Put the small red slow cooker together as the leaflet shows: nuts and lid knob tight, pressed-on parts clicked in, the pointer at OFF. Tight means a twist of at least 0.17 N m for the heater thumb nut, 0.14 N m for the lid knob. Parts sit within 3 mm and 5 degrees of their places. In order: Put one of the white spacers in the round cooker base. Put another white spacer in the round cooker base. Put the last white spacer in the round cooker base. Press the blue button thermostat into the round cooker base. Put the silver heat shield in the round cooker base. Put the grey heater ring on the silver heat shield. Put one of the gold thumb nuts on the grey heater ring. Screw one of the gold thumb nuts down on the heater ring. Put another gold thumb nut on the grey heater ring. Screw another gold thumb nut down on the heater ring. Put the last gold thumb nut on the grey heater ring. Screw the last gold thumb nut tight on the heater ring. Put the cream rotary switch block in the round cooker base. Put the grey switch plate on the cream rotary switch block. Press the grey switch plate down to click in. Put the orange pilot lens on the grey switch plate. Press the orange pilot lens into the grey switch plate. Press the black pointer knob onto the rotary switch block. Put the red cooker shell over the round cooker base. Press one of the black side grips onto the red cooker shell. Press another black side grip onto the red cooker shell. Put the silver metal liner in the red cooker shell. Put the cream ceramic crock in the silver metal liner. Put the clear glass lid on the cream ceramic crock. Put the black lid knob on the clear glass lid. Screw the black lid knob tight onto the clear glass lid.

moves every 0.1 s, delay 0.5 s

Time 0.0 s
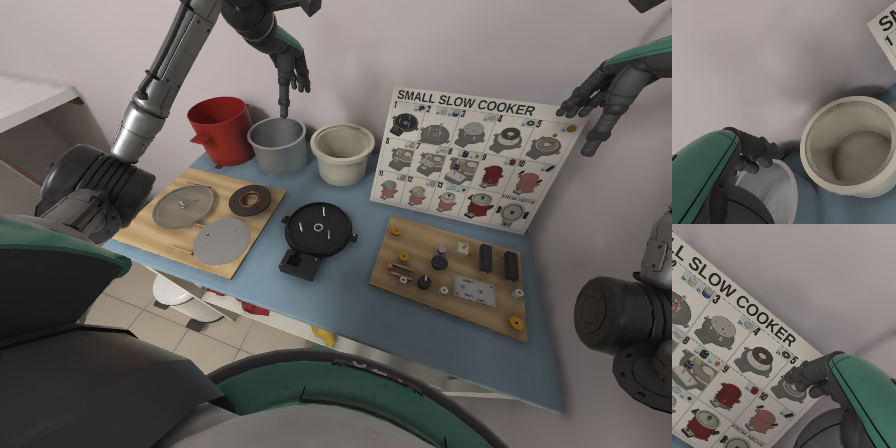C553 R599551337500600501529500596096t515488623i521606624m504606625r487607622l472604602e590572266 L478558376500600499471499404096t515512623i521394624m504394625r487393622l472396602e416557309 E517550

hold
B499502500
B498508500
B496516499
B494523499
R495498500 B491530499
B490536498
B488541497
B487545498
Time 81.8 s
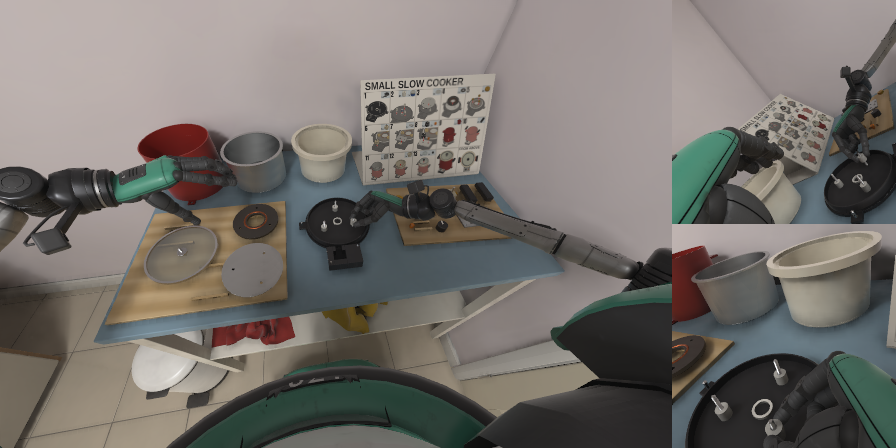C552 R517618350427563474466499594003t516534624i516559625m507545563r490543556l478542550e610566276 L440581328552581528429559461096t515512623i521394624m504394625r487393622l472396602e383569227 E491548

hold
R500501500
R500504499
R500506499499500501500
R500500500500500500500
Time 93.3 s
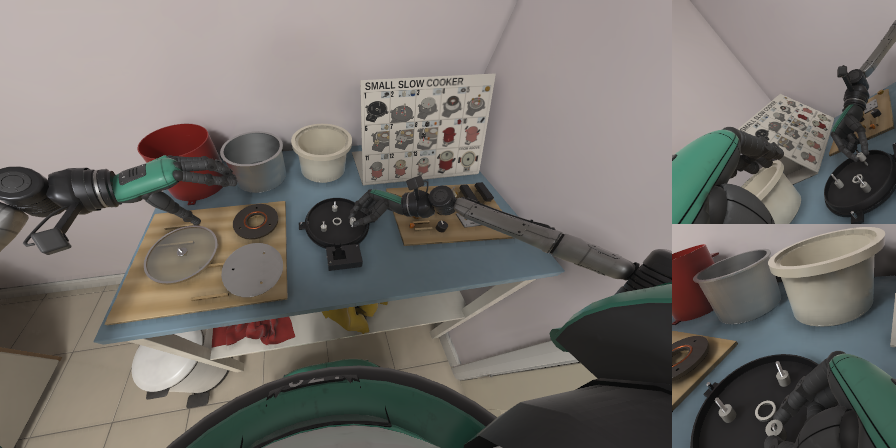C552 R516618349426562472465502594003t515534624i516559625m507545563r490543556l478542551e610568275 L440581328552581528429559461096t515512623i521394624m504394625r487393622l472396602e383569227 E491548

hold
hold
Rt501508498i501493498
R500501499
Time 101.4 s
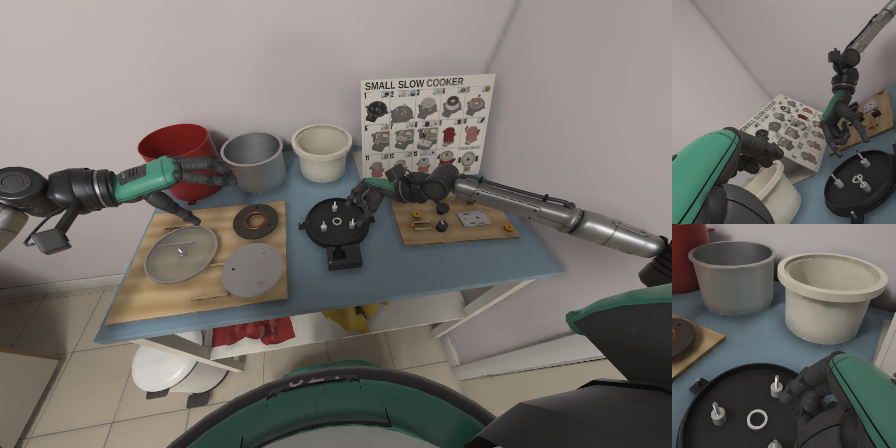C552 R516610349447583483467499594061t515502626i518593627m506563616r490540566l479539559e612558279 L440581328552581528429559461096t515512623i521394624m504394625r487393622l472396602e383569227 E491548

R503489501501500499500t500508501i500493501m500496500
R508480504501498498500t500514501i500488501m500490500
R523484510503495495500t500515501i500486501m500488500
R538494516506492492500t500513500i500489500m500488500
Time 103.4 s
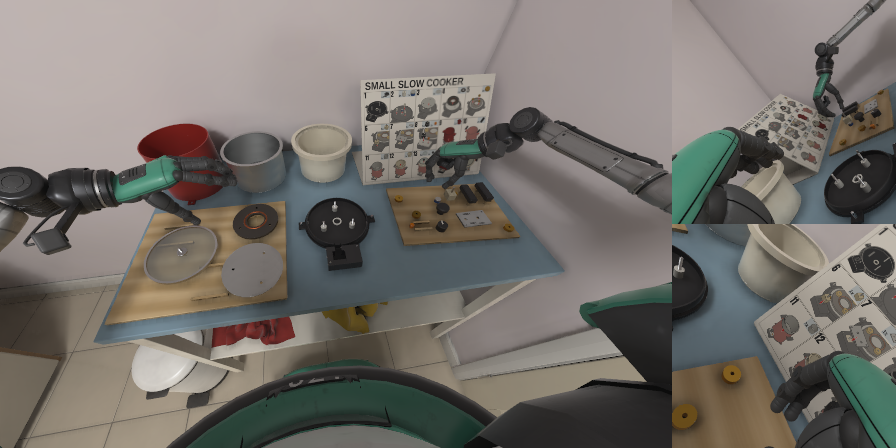C552 R579603374495600498428498569028t515525624i523568625m506569625r490540566l479539559e615549279 L440581328552581528429559461096t515512623i521394624m504394625r487393622l472396602e383569227 E491548

R499511497t500502500i500498500m500498500
R498523493t500503500m500499500
R497531493t500507499i500496499m500497499r500500498l500500498
R498532494500501499500t500500501i500499500m501500500r499500500l501500500
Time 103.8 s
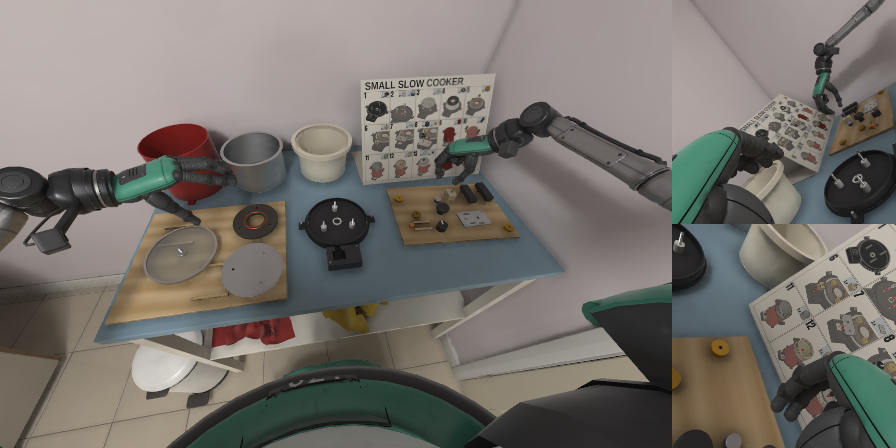C552 R583603376499600501426498567029t515525624i523569625m506569625r490540566l479539560e615550280 L440581328552581528429559461096t515512623i521394624m504394625r487393622l472396602e383569227 E491548

R498528496t500503500i500498500m500498500r500500499l500500499
R499520499t500498501i500501501m500500501r500500501l500500501
R500510500i500501500
R500503500t500498500
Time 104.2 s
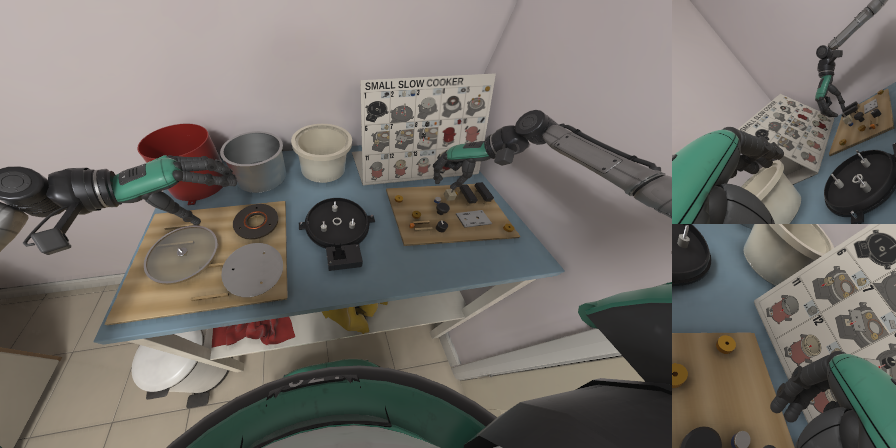C552 R583609374499600501426499567026t515527624i523567625m506568625r490540566l479539560e615552278 L440581328552581528429559461096t515512623i521394624m504394625r487393622l472396602e383569227 E491548

hold
hold
Rt500503500i500498500m500497500
Rt500505500i500495500m500495500
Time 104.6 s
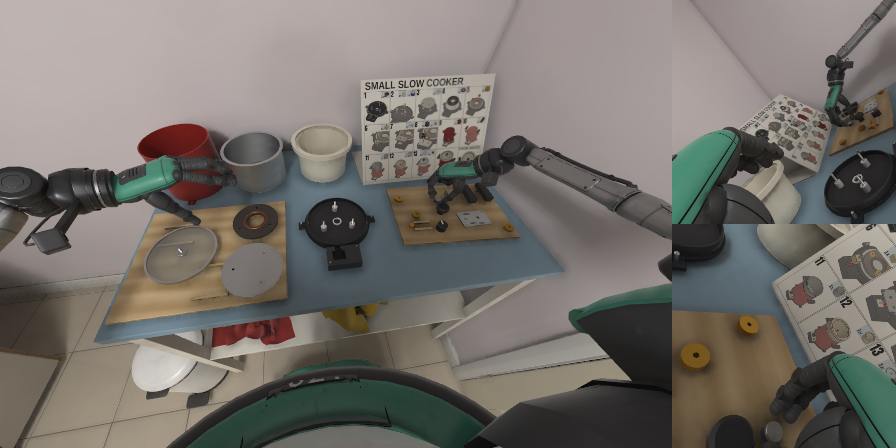C552 R582620373500600501426499568023t515528624i523566626m506567625r490540565l479539559e614555279 L440581328552581528429559461096t515512623i521394624m504394625r487393622l472396602e383569227 E491548

Rt500505500m500495500
Rt500504500i500495500m500495500
Rt500504500i500495500m500495500
Rt500504500i500495500m500495500
Rt500501499i500499499m500499499
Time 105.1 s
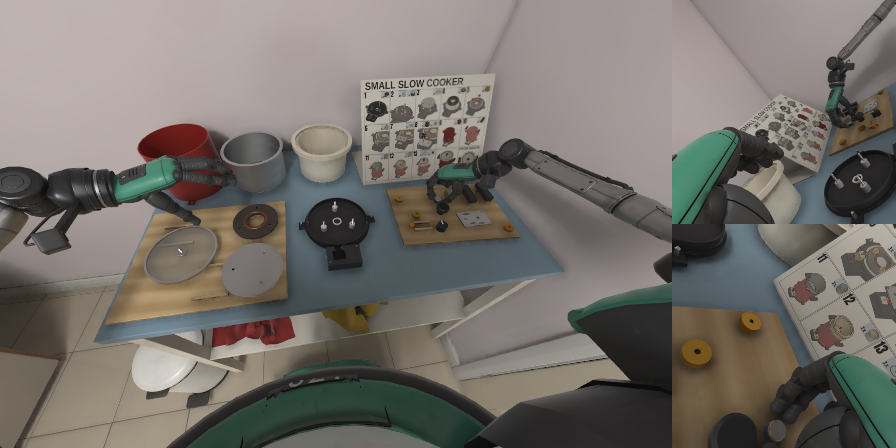C552 R582620374500600501426499568020t515529624i523565625m506564625r490540566l479539560e614555279 L440581328552581528429559461096t515512623i521394624m504394625r487393622l472396602e383569227 E491548

Rt500508498i499498499m500497498r500500499l500500499
Rt501514495i499495498m500495497r500500497l501500497
Rt502517495i499493498m500493497
Rt501515495r500500497l501501497
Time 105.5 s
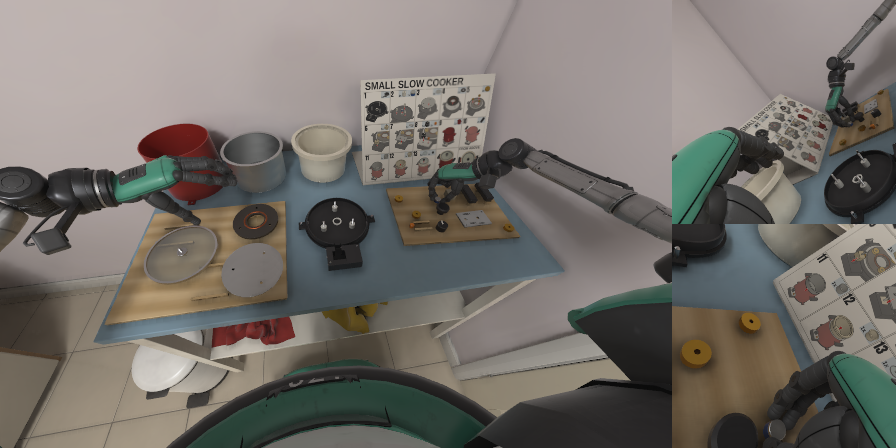C552 R582620374500600501426499568012t515532625i524560626m506559626r490540566l479539560e614555279 L440581328552581528429559461096t515512623i521394624m504394625r487393622l472396602e383569227 E491548

Ri498491497m499492497r500500497l501500497
Rl500500498
Rr500500497l500500498
hold
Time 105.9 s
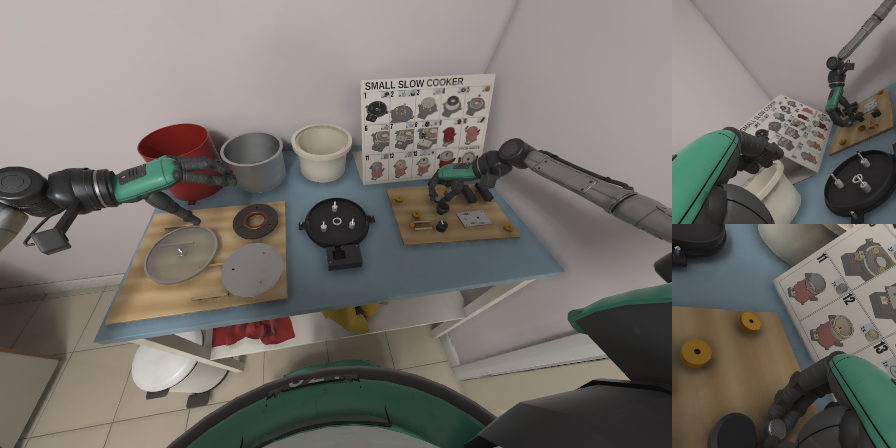C552 R582620374500600501426499568010t515534624i524560625m507559625r490540563l479539557e614555279 L440581328552581528429559461096t515512623i521394624m504394625r487393622l472396602e383569227 E491548

R500498500i499492497r500501497l500501498
R500487500
R497477499
R481477495r500501499l500501499e505488498
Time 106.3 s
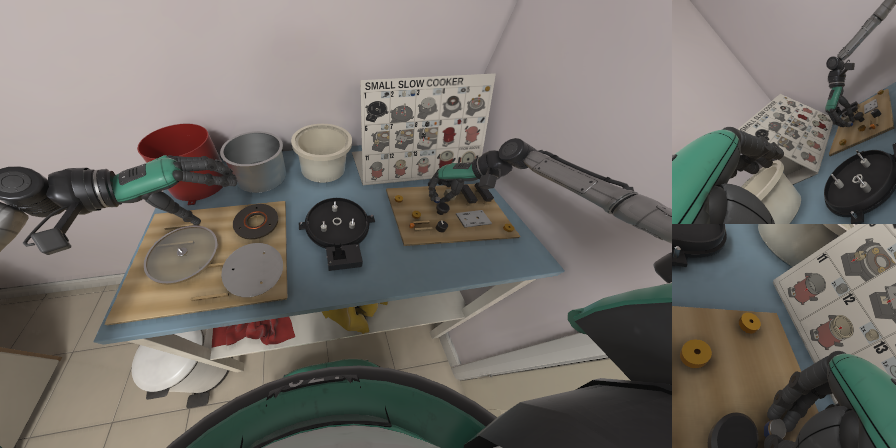C552 R582620374500600501426499568010t515535624i523560625m506559625r490540560l479539554e614555279 L440581328552581528429559461096t515512623i521394624m504394625r487393622l472396602e383569227 E491548

R463484490
R452491487
R448497486r499501499l500501499
R448499486
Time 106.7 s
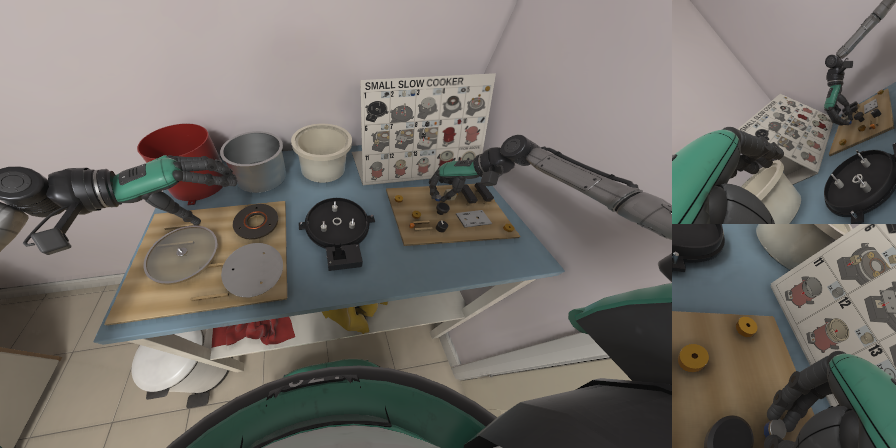C552 R582615373500600501426499568009t515535624i524559625m506559625r490541558l479540552e615553278 L440581328552581528429559461096t515512623i521394624m504394625r487393622l472396602e383569227 E491548

R448499486
R448499486
R448498486
R448498487e486507515
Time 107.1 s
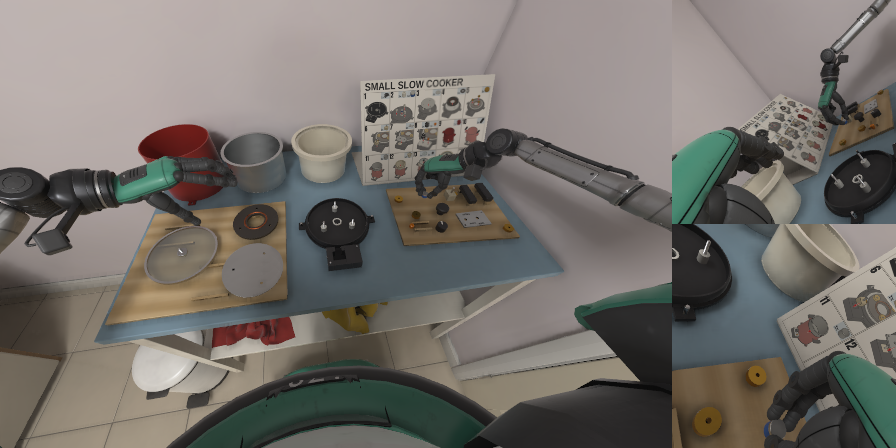C552 R563612369500600501426500568009t515535624i524559625m506559625r490542557l478542551e615552278 L440582328552581528429559461096t515512623i521394624m504394625r487393622l472396602e383569227 E491548

R448498487
R449498486
R449500486
R452504487
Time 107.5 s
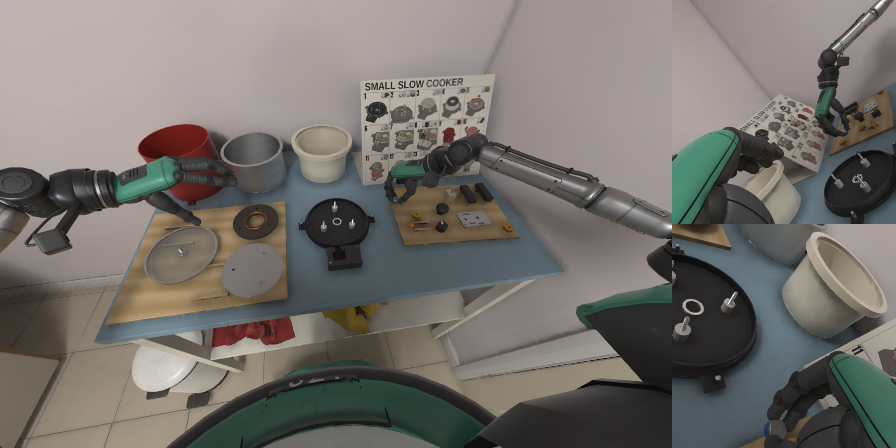C552 R540611363500600500426500568009t515535624i524559625m506559625r490542556l478542551e611555282 L440582328552581528429559461096t515512623i521394624m504394625r487393622l472396602e383569227 E491548

R457507488
R471513491
R484516495
R494511498
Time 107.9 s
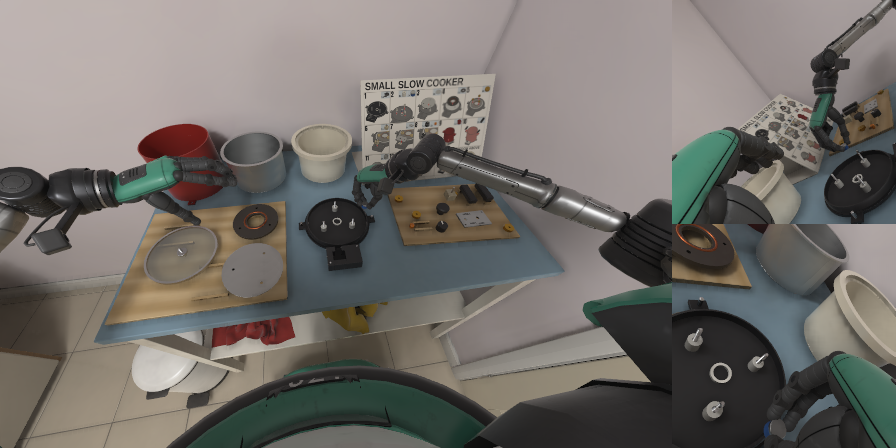C552 R518611357500600500426500568009t515535624i524559625m506559625r490542556l478542551e603559290 L440581328552581528429559461096t515512623i521394624m504394625r487393622l472396602e383569227 E491548

hold
hold
hold
hold
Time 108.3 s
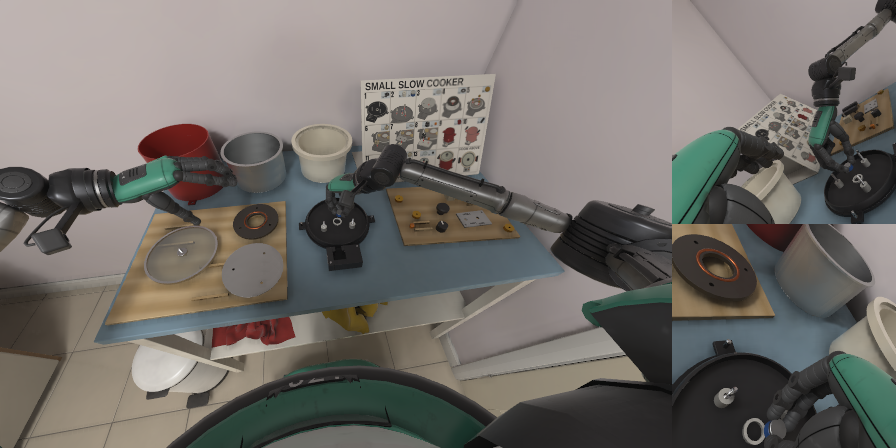C552 R505616353500600500426500567009t515535624i524559625m506559625r490542556l478542551e595565293 L440581328552581528429559461096t515512623i521394624m504394625r487393622l472396602e383569227 E491548

R500500500
R501502500
R501504499
R501506499500500501500
R500506499
R500505499
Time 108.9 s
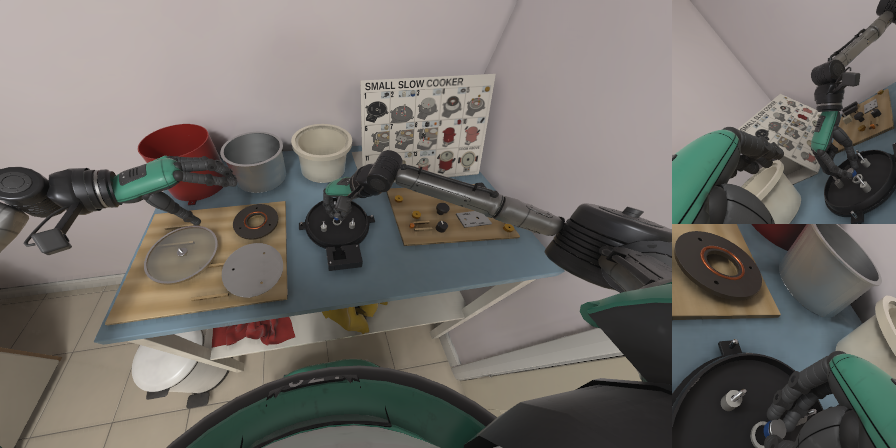C552 R504617353500600500426500567009t515535624i524559625m506559625r490542556l478542551e594565293 L440581328552581528429559461096t515512623i521394624m504394625r487393622l472396602e383569227 E491548

R500505499
R500505500
hold
hold
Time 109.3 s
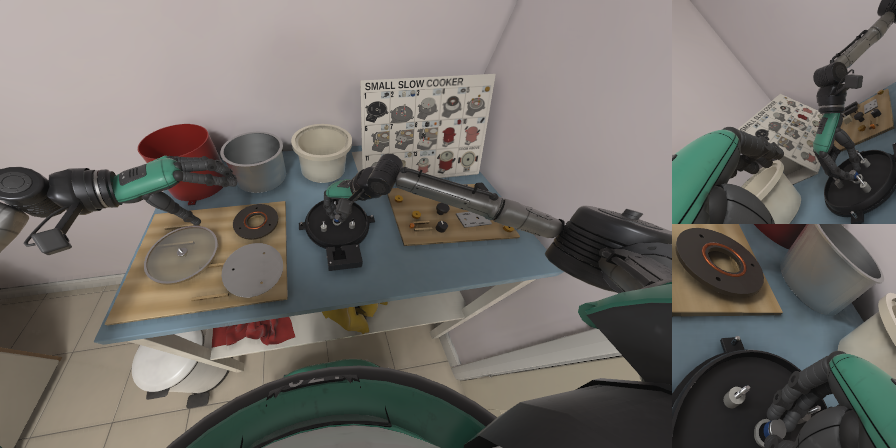C552 R504620353499600500426499568009t515535624i524559625m506559625r490542556l478542551e595566293 L440581328552581528429559461096t515512623i521394624m504394625r487393622l472396602e383569227 E491548

R500500500
hold
hold
hold
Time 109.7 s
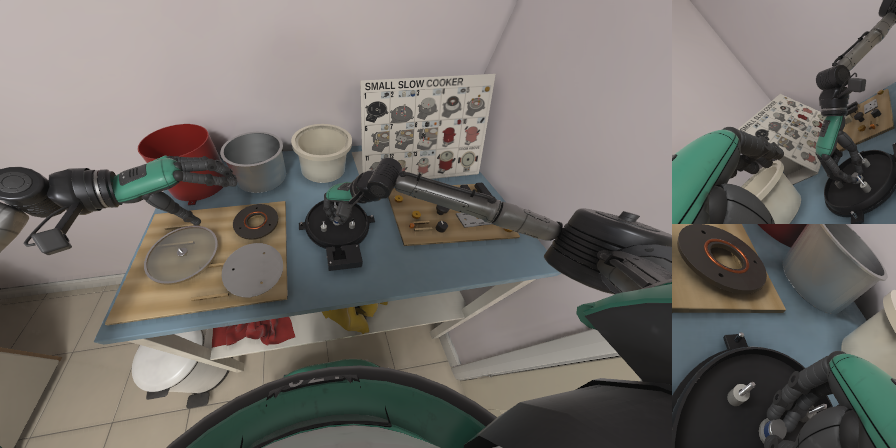C552 R504621353499600500426499567009t515534624i524559625m506558625r490542556l478542551e594567292 L440581328552581528429559461096t515512623i521394624m504394625r487393622l472396602e383569227 E491548

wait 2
R500501500t503522491i498489496m500490495r500501500
R500503500t505533484i497483493m500484492l501499501
R500505500t505536482i496481492m499483491
R500507500
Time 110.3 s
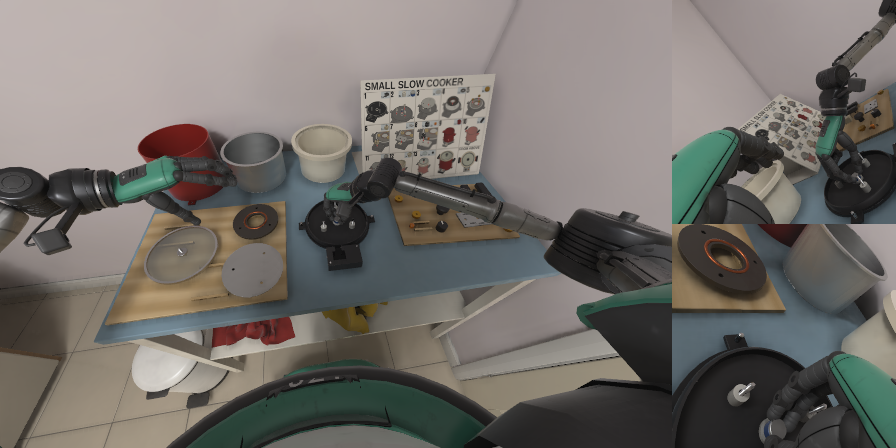C552 R504621353499600500426499567009t515534624i524559625m506558625r490542556l478542551e594567292 L440581328552581528429559461096t515512623i521394624m504394625r487393622l472396602e383569227 E491548

R501509500l500500499
R500510501i497480491
R500512501t505535482m503490495
Ri496482493m503491495
R499500502i492485494m502494496
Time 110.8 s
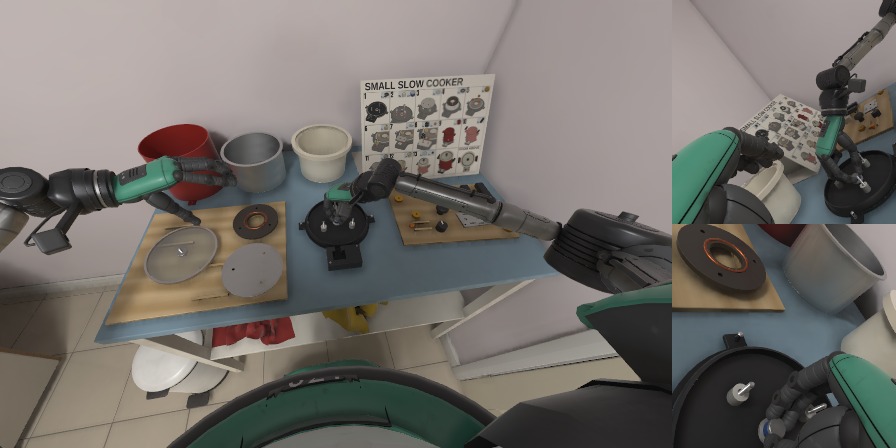C552 R504621353499600500426499567007t515535624i524558625m504557624r490543556l478541552e594567293 L440581328552581528429559462096t515512623i521394624m504394625r487393622l472396602e383569227 E491548

hold
Rt504532482i491479491m501492496
Rt504529484i493476490
R500502501
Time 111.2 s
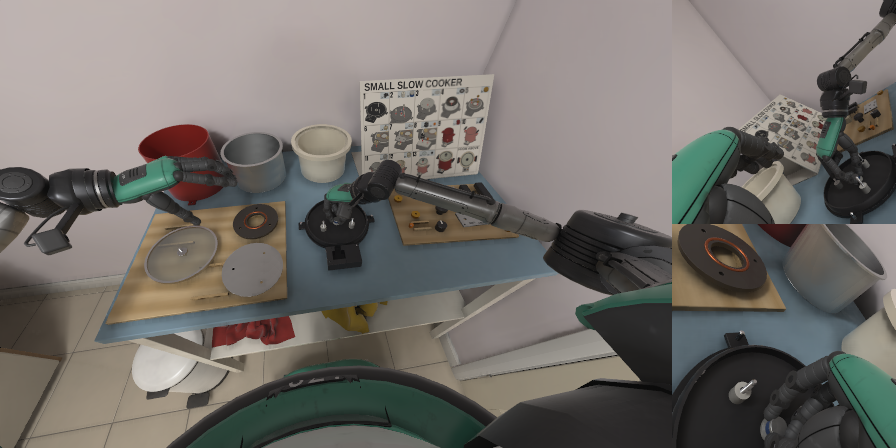C551 R504622354498600501426498568000t516537623i529556624m503548620r490543556l478541551e594567293 L440581328552581528429559462096t515512623i521394624m504394625r487393622l472396602e382569228 E491548

Rt501521488m502495497
Ri493485494
Rt502512493i495493497
Rt502511493i496491496m500499500
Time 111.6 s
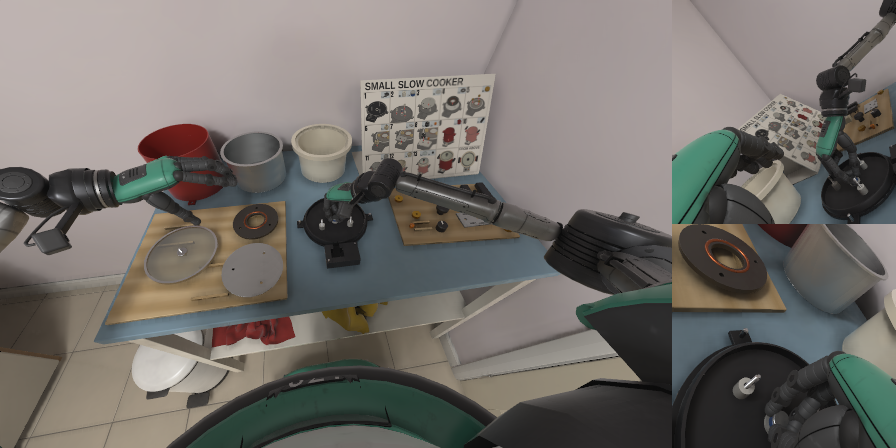C552 R504621353498600500426499567000t517546620i524563627m503547620r490543556l478541551e595567292 L440581328552581528429559461096t515512623i521394624m504394625r487393622l472396602e383569227 E491548

Ri497488494
Ri497489494
R500499501
R501497502
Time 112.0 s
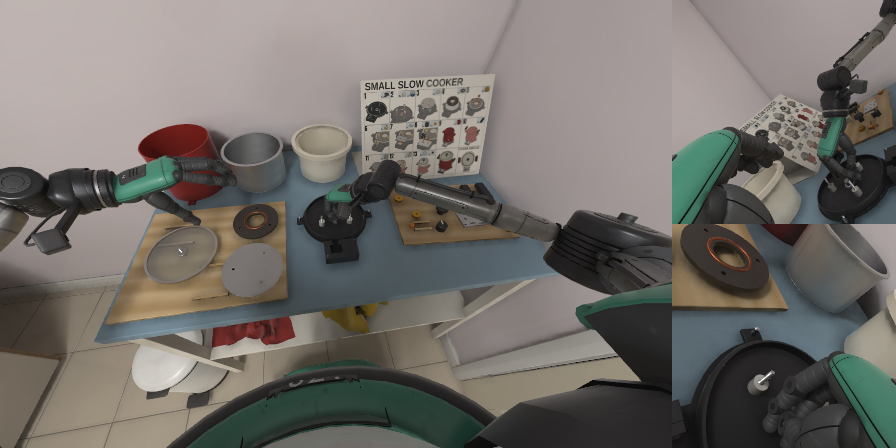C552 R504622353499600500426499567000t517559615i523549623m505540616r490543556l478541551e594567292 L440581328552581528429559461096t515512623i521394624m504394625r487393622l472396602e383569227 E491548

R500490501
R500480501t503510494i498490496m500501501r500501499l500501500
R500477500t503504498i499492498m500503502r500501498l500501499
R500480499t502497503i499496501m500507504r500501498l500501498
R500487500t500489506i499501502m500509505r500501498
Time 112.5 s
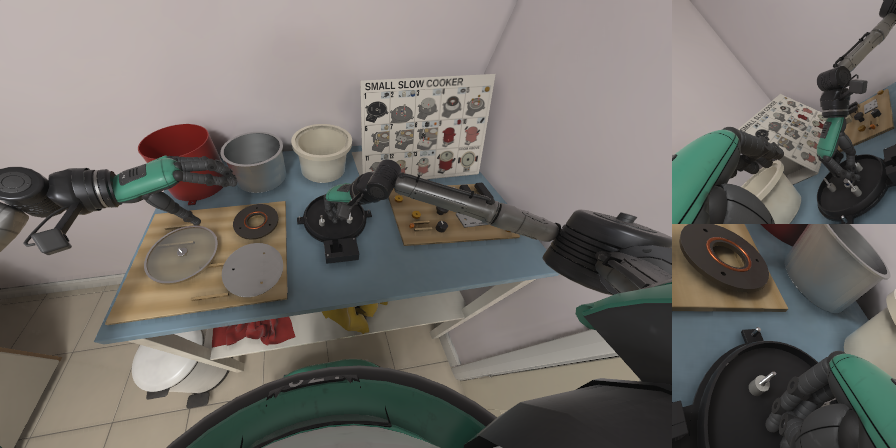C552 R504622353499600500426499567000t516559615i523549622m505539616r490543556l478541551e594567292 L440581328552581528429559461096t515512623i521394624m504394625r487393622l472396602e383569227 E491548

Rt500483508i500503502m500512506r500501498l500501499
R500499500t500484507r500500501l501499502
Rt499485506m500510505r500499503l501498503
Ri501501500m499509504r500498504l501498504
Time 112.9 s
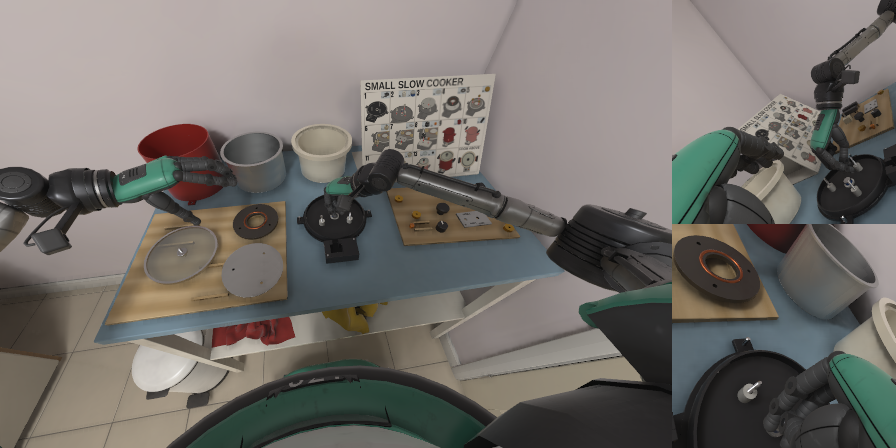C552 R504614353499600500426499567000t516559615i525548623m505541617r490544555l478542550e595564293 L440581328552581528429559461096t515512623i521394624m504394625r487393622l472396602e383569227 E491548

Rt498481506i502507501m499510505l500500502
Rt496464509i505529503m499525508r500496507l501499502
Rt497436505i504555498m499553506r498507537l503497519
Rt499429489i498565485m500566493r496547556l499517547
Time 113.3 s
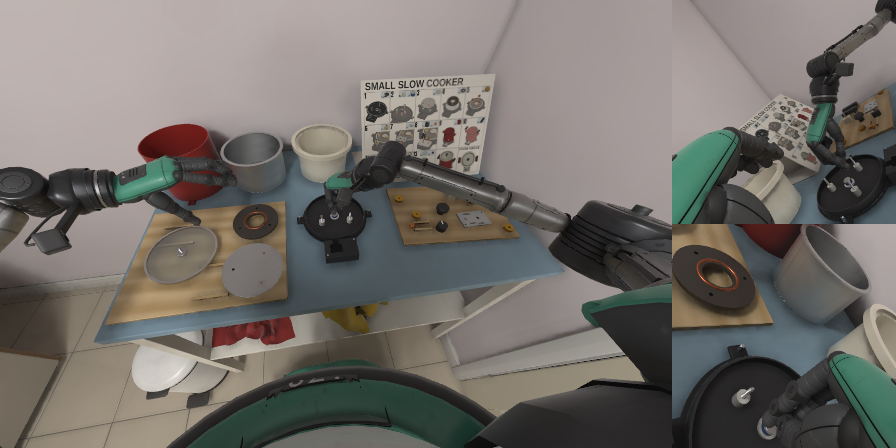C552 R504612353499600500426499567000t516556618i526552626m505544619r490544555l478542550e595564293 L440581328552581528429559461096t515512623i521394624m504394625r487393622l472396602e383569227 E491548

Rt501444481i496547482m499558482r494581541l492561545
Rt501470484i496525485m500532484r496578509l489586510
Rt500488490i495510491r502541492l490565484
Rt500495495m500505496r503513494l498527481
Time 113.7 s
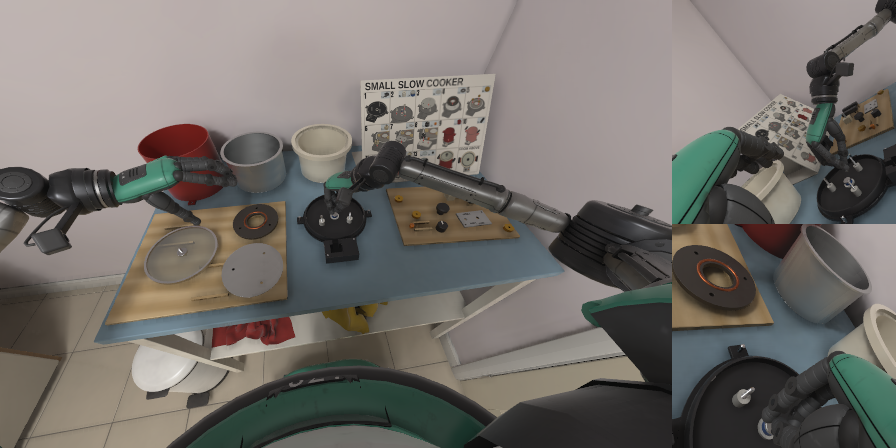C552 R504612353499600500426499567020t514531626i530571629m504562626r490539562l479540554e595564293 L440581328552581528429559461096t515512623i521394624m504394625r487393622l472396602e383569227 E491548

Rt500497497i497502496r502508495l500507492
Rt501499498i498502497
Rt499500499i499500498 Lt500502500i500497499m500499500
Ri499499499m501500500 Lt500509496i500489495m500493497r500497498l500499499
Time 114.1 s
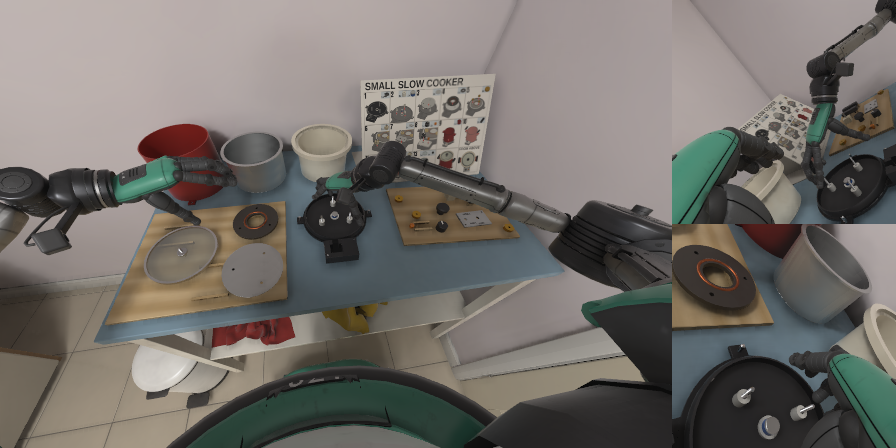C552 R504612353499600500426499567096t515466610i526626613m503627611r485620611l470611598e595564293 L440581328552581528429559461096t515512623i521394624m504394625r487393622l472396602e383569227 E491548

Rt500501500 Lt500517490i500482488m500485490r500492495l499493496
Rt501500500 Lt500519487i500482487m500483488r500483489l499489492
Lt500515488i500486488m500484488r500483488l498482484
Lt503509492i500492492
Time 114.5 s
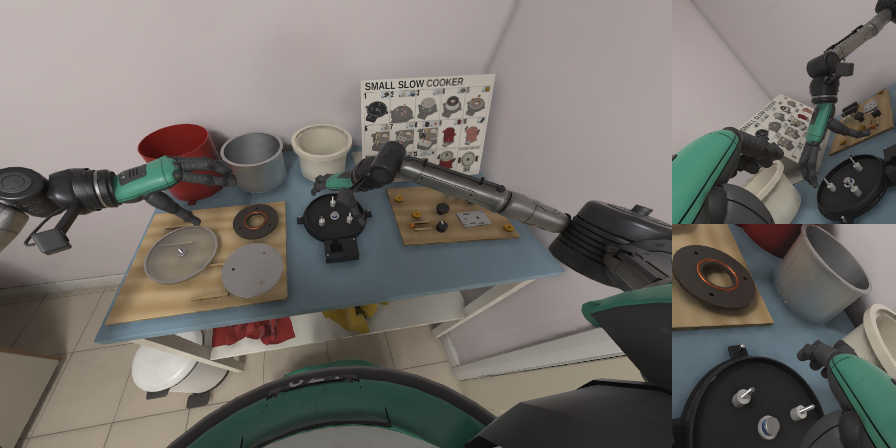C552 R504612353499600500426499567096t515463606i522631608m503631608r487630605l469624584e595564293 L440581328552581528429559461096t515512623i521394624m504394625r487393622l472396602e383569227 E491548

Lt500504496m500494495r500492494
Lt499501498r500495496
Ll499497496
B504500500
